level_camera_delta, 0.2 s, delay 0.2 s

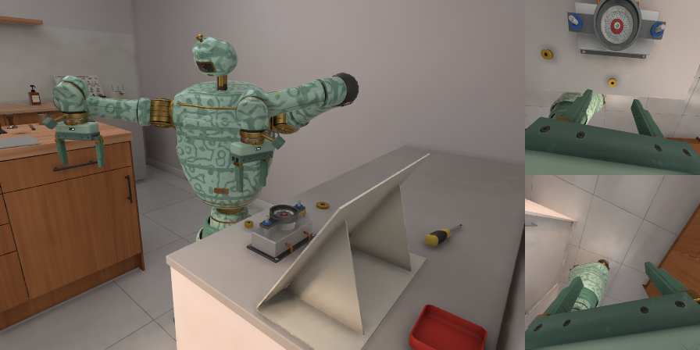R -550 294 950, 0 100 0, -99 0 10, 110. L -23 312 831, -1 100 0, -77 -1 -64, 70. Base. Camera 447, 1 32 95, 100 -2 0

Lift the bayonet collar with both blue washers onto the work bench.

R500500500 L549491458499588499522 B500500500
